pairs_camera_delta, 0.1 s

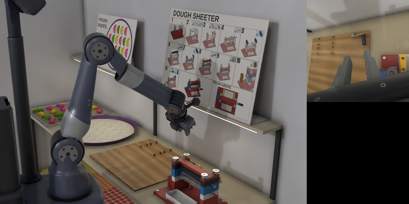R 125 117 1697, 21 53 82, 75 44 -49, 26. Base. Camera 1669, 0 -95 -31

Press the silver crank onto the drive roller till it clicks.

position x=+11 y=+12 z=+23 rotation rx=+7.0 ry=+7.0 rz=+15.9 grip=-3 | base forward=+0 left=+0 turn_left=+0.0
